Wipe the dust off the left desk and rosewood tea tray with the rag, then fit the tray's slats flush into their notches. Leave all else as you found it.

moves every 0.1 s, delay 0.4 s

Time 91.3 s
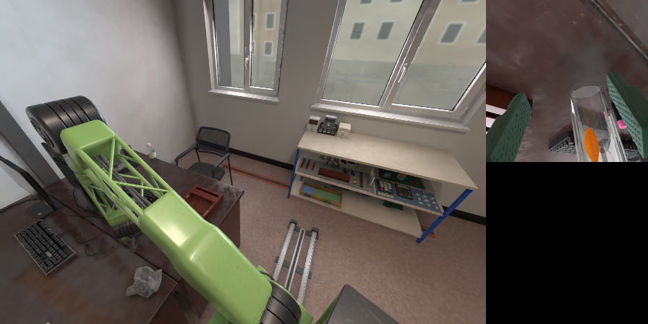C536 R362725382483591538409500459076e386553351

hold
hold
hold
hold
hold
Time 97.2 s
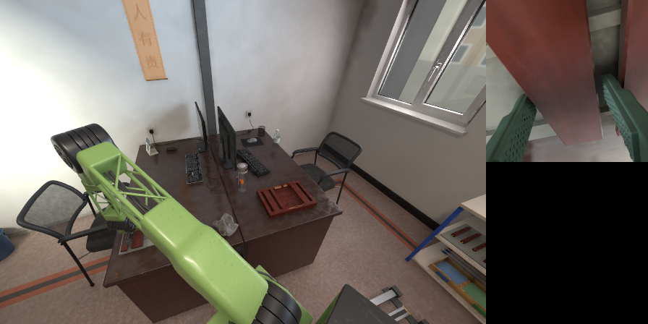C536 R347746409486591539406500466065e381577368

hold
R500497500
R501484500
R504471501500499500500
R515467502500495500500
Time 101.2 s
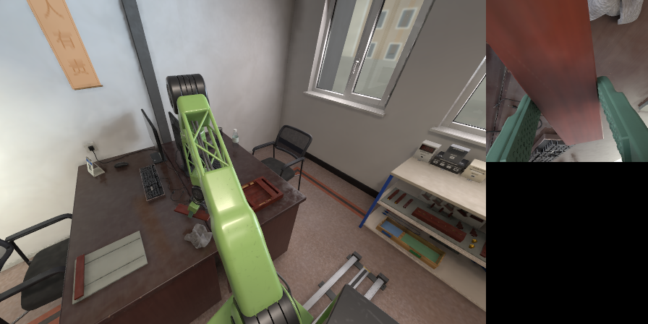C536 R426722423460591513469500405055e453548412

B500500422
B500500426
B500500431
B500500436
B500500443
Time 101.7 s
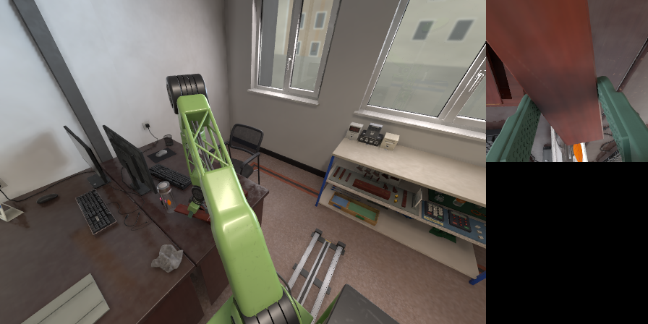C536 R426722423460591513469500405055e453548412

B500500452
B500500461
B500500471
B500500481
B500500491
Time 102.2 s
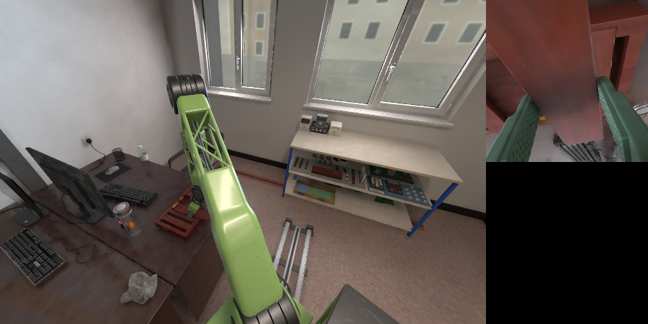C536 R426721423460591513469500405055e450548411

hold
hold
hold
hold
R487504504499500500500
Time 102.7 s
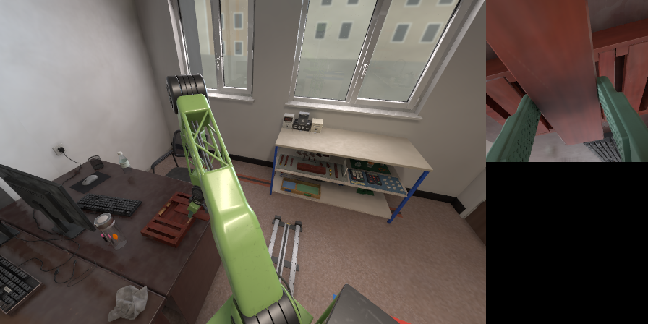C536 R426721423460591513469500405055e452548412

R473508508498500500500
R463512512497500499500
R460513513497500499500
R458513514497500499500
R458514513496500500500
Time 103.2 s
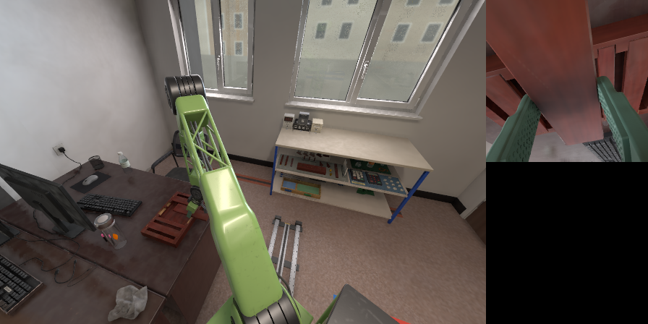C536 R421723424460591512469499405055e449550412

R463514512497501500500
R469516511498501500500
R480517506499500500500
R491518503
R498515501
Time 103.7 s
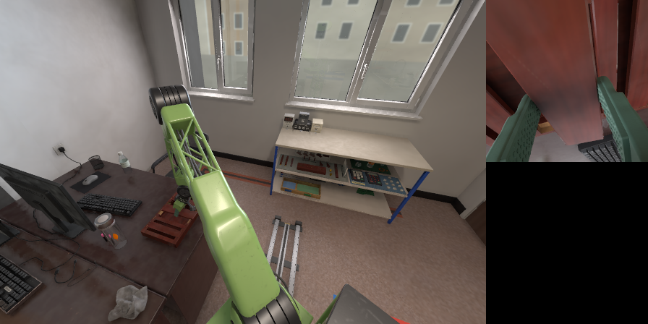C536 R399731431462592506468493405055e435559409

R500512500
R498506501
R496502501
R496501501500500501500
R498502501
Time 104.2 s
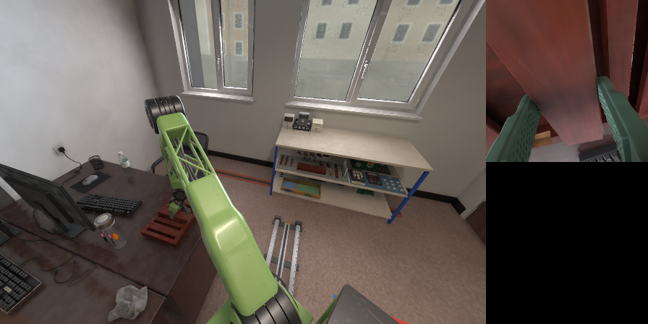C536 R394740433462592505468492406055e430568412

R499502501501500502500
R499503501501500503500
R500502502
R501501504
R500500503502500500500
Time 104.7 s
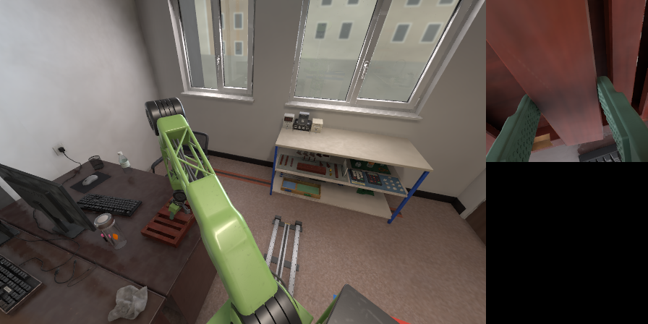C536 R392741433459591506468492405055e429569412

R500501502505500499500
R500503501506500498500
R500505500505500498500
R500506500503500499500
R500505500
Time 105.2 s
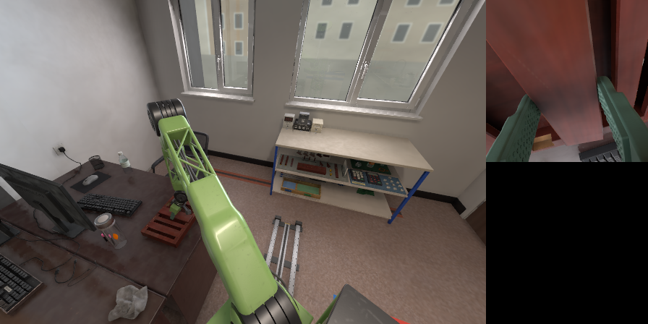C536 R393742434459591509468495405055e429570413

R500503500
hold
hold
R500502500500500500510
R500499500500500500509
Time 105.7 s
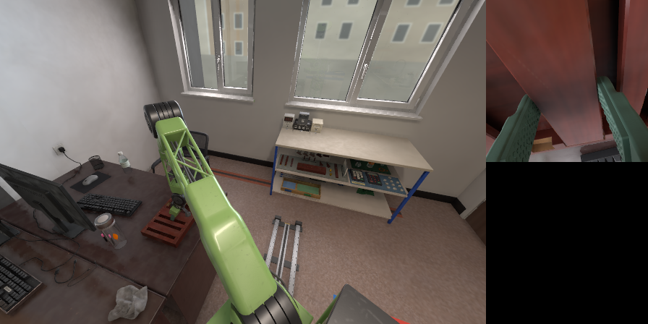C536 R393744434461591513468500405055e427572412

R499485499
R497469496500502500500
R492467486500508500500
R485477476500514500511
R480486471501517500500
R480490468501518500500
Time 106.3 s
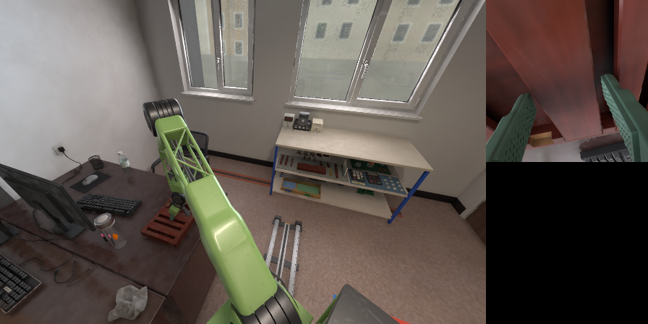C536 R392737433461591514467500406065e428566409

R481493467501518501500
R480493467501519501500
R480492467500519500500
R480492467500519500500
R481492467501519500500
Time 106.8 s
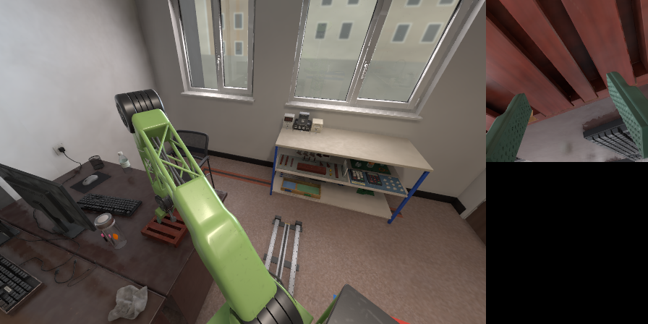C536 R383729418466590526441501420076e414557392

R480492467501519500500
R480492467501518501500
R481493467500518501500
R481493467500519500500
R481493468501518500500
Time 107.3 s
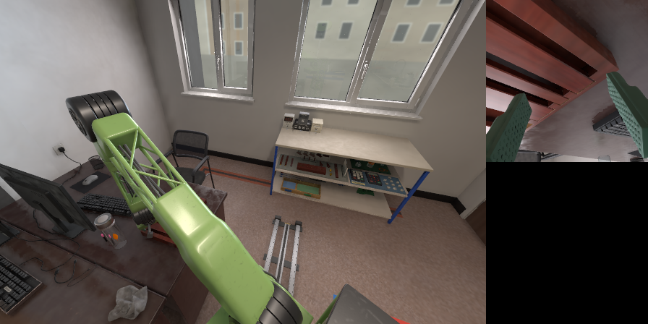C536 R371724398478590538414501449076e397553369

R485494473501515500500
R490495481500511500500
R495498490
hold
R500500500500500500500
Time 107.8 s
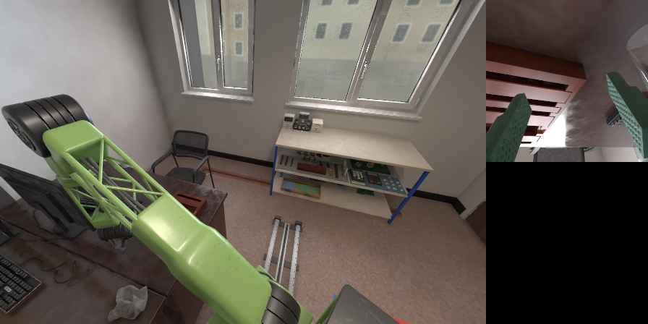C536 R362720382490589544403500477076e386550347

hold
R500500500
hold
B500500505
B500500513
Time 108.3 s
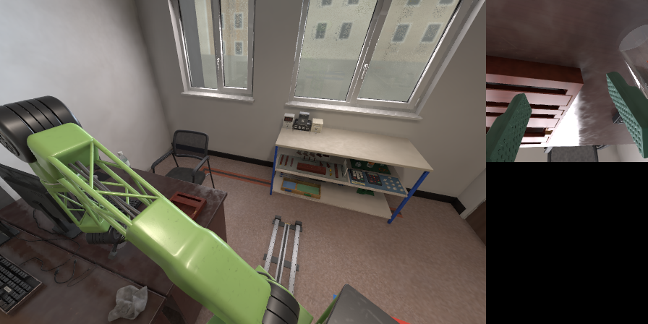C536 R361720380491589544402500480076e385550344

B500500523
B500500532
B500500541
B500500548
B500500556
B500500563
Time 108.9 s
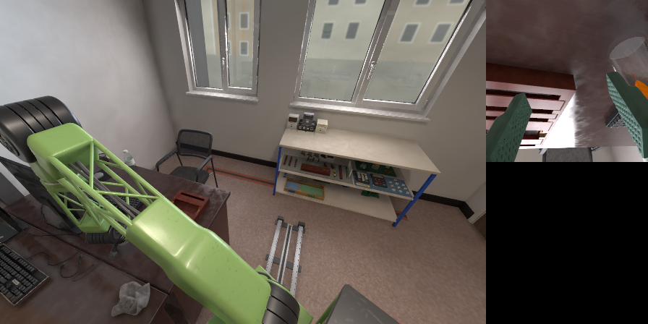C536 R361720380491589544402500480076e384550342

B500500568
B500500573
B500500577
B500500580
B500500582
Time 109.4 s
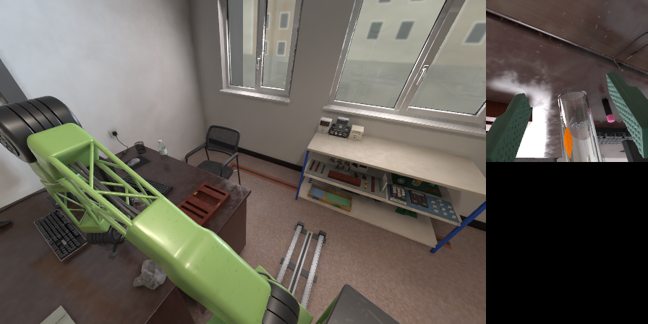C536 R361720380491589544402500480076e385550344

B500500582
B500500581
B500500580
B500500577
B500500573
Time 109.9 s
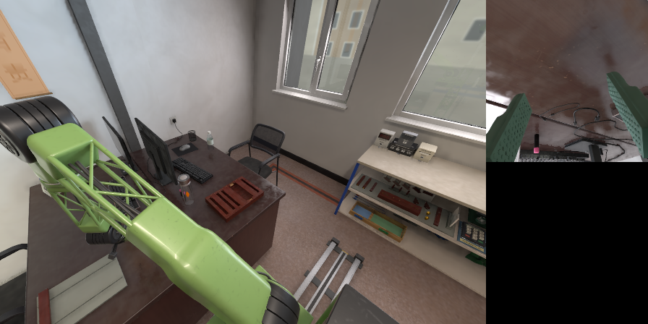C536 R362720380491589544402500480076e383550340

B500500568
B500500563
B500500556
B500500549
B500500540
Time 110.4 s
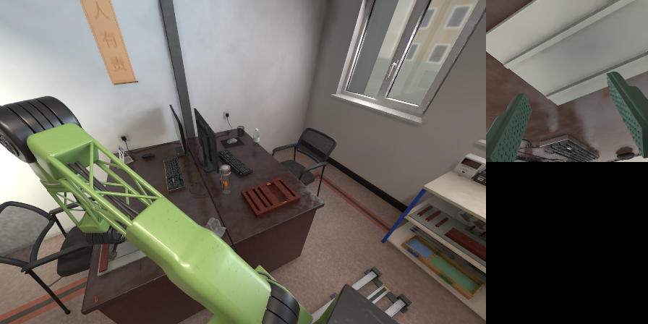C536 R362720380491589544402500480076e385550344

B500500532
B500500523
B500500513
hold
hold
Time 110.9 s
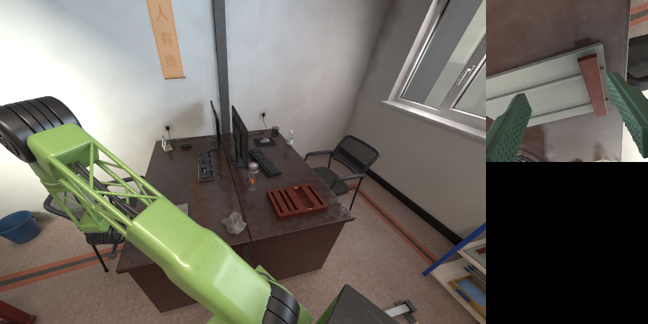C536 R362720380491589544402500480076e385550344

hold
hold
R497506517500500500465
R494513535
R492519547
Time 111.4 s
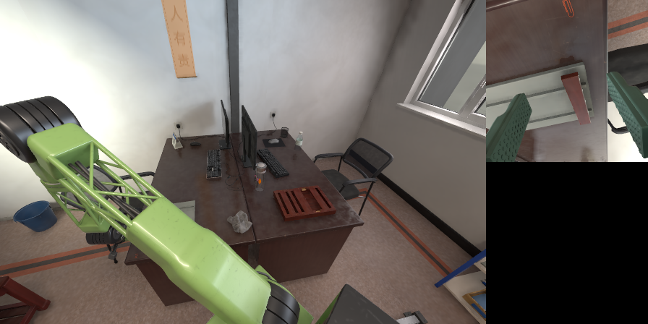C536 R362720380491589544402500480076e385550344

R491519550
R491519552
R491519553
R491519551
R491519550
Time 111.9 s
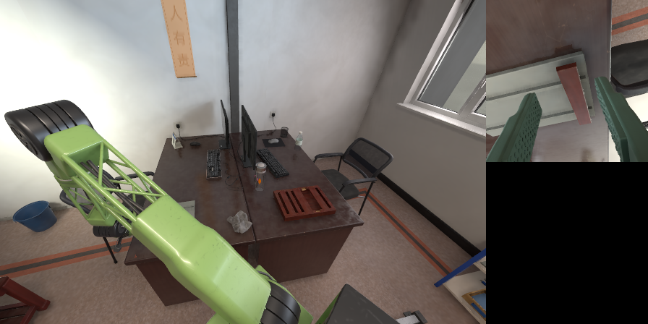C536 R359726395491589544402500480041e386558357

R492516543
R494512533
R496505518
R499502506
hold
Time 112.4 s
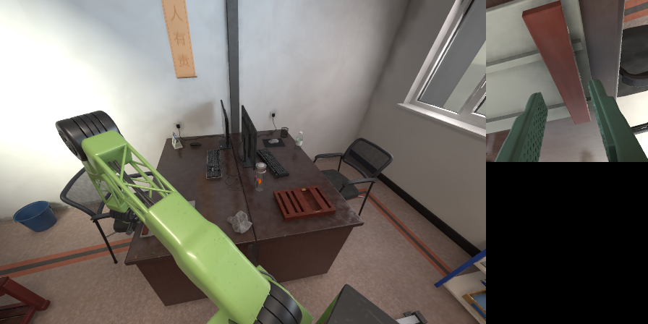C536 R353737425492589544402500480041e389571375

hold
R500509502
R499517504
R499521504
R500517502
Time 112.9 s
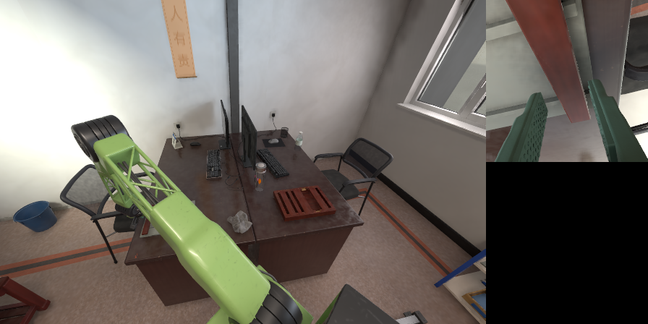C536 R352739429491589544402500480041e390574378

R500510500
hold
hold
R500499500500500500481
hold
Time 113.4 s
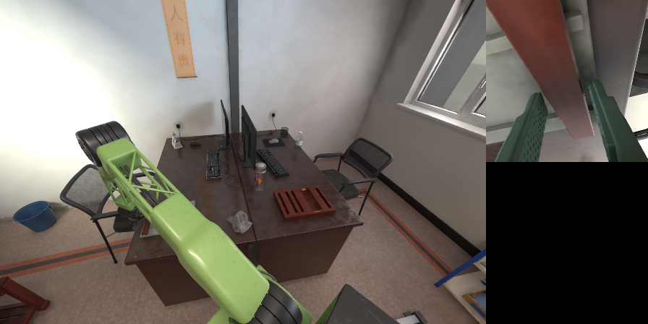C536 R352747431491589544402500480041e388581380

hold
hold
hold
R500500500
R500498500
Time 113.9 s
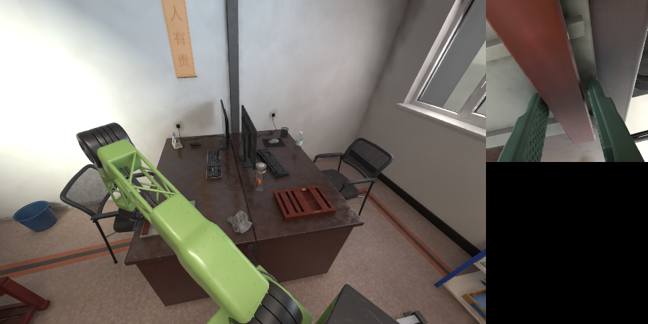C536 R352747431491589544402500480031e387581380

R500485500
R503471500500498500500
R512467499500494500500
R522474499500490500500
R526483499500488500500
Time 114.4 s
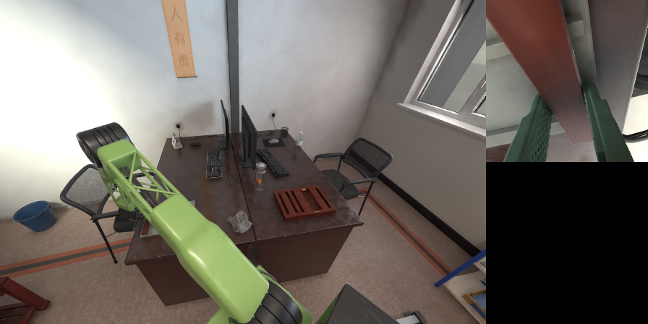C536 R352743431491589544402500479031e388579379

R527490498500488500500
R526495498500487500500
R527494498500486500500
R530493498499486500500
R533493497499485500500
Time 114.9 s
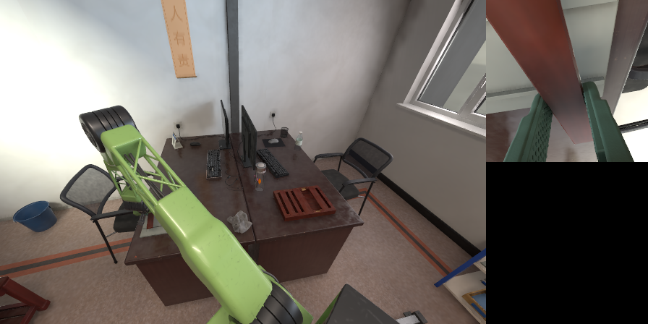C536 R364733430482589542408500461031e398566382

R535492497500483500500
R537491497500481500500
R539492496500481500500
R539492496500481500500
R539491496500481500500
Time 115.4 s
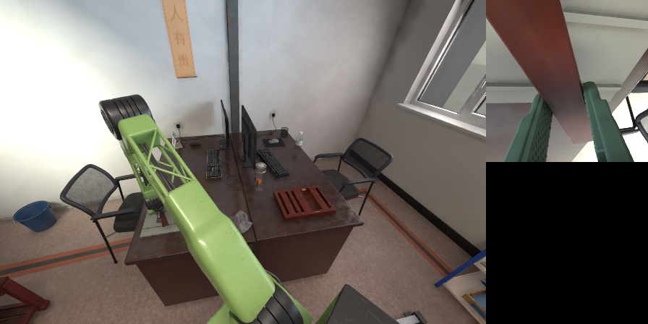C536 R381728429471589535423500436031e411559391

R539491496499482500500
R540492496499482500500
R539492496500481500500
R539492496500482500500
R534493497500484500500
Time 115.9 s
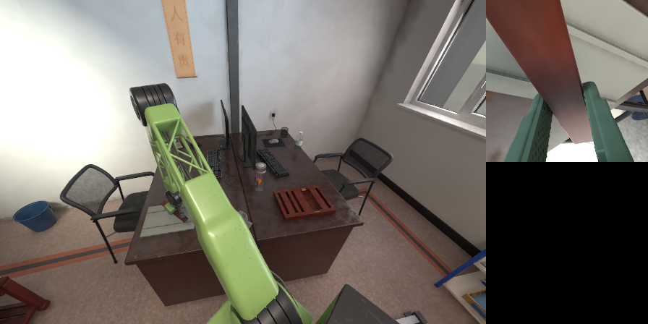C536 R403724427461589523450500413031e431553403

R527494497499487500500
R517497498499492500500
hold
R501500500
hold
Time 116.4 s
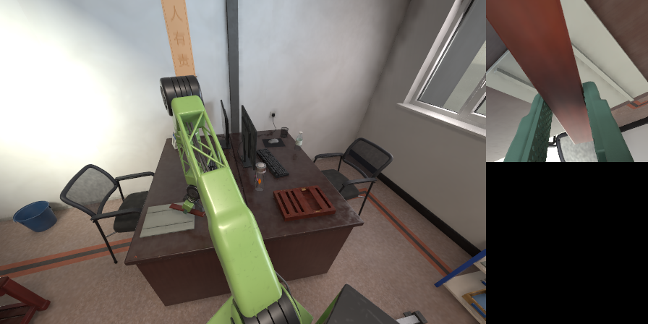C536 R419720425456589511476500403031e451549412

hold
B500500498
B500500492
B500500484
B500500474
B500500466
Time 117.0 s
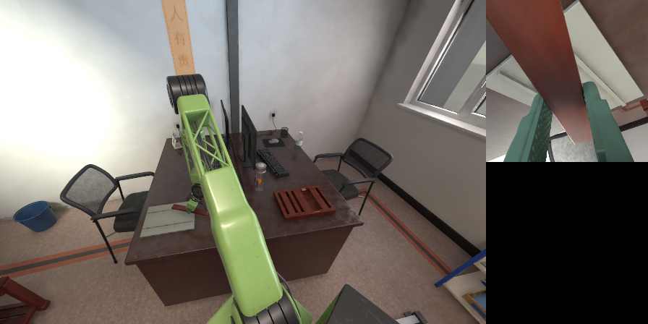C536 R421720425455589510478499402031e453548413

B500500458
B500500451
B500500444
B500500437
B500500432
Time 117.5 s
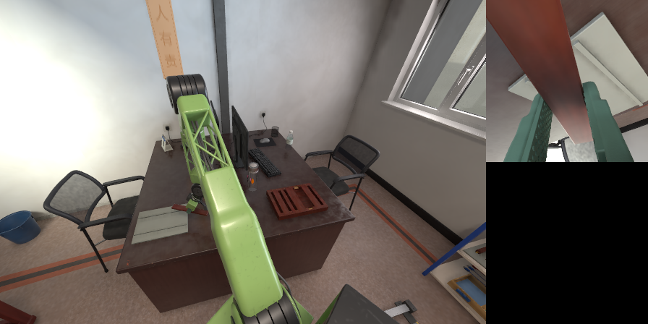C536 R421720425455589510478499402031e455548414

B500500427
B500500424
B500500421
B500500418
B500500417
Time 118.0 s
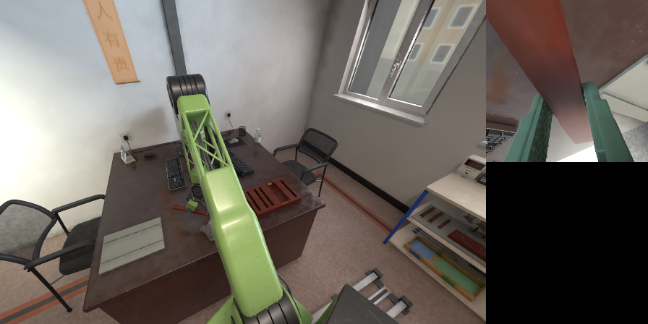C536 R421720425455589509478499402031e457548414

B500500417
B500500418
B500500420
B500500423
B500500426
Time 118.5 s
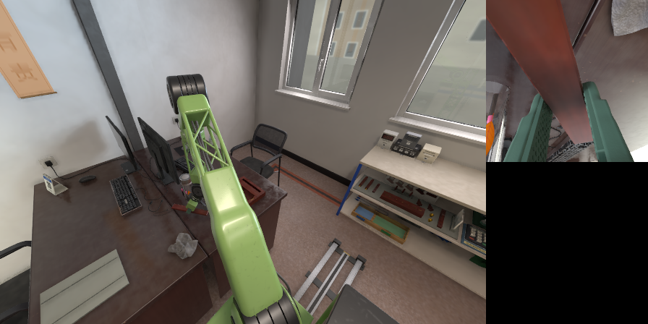C536 R421720425455589509478499402031e457548415

B500500430
B500500436
R500499500501500499500 B500500442
B500500448
B500500456
